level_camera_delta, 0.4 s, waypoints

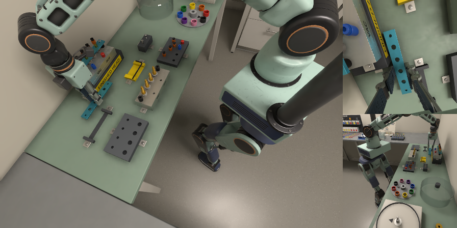R -320 529 331, 0 100 0, 92 0 -40, 27. Camera 1430, -5 90 44, 100 5 0

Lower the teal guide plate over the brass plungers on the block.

R531425507500499500473
